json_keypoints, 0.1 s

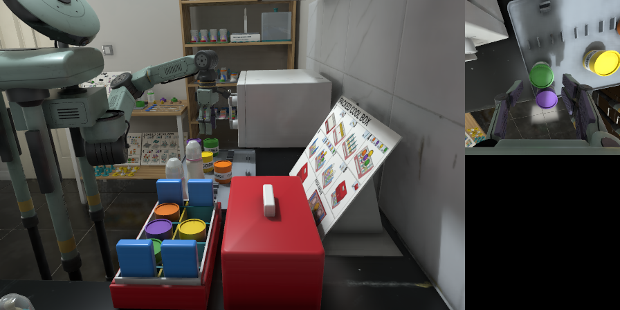R 555 193 119, -1 -1 -100, -40 -92 1, 71. Base. Camera 514 -997 451, 10 93 -35, 99 -12 -3
{"arm": {"points": [556.5, 194.1, 238.6, 573.4, 234.7, 118.1, 537.6, 151.5, 119.1]}, "base": [0.0, 0.0, 0.000]}

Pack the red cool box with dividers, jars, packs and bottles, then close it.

{"arm": {"points": [556.8, 193.6, 227.3, 574.3, 234.9, 107.1, 538.4, 151.7, 107.5]}, "base": [-0.2, 0.0, 0.000]}
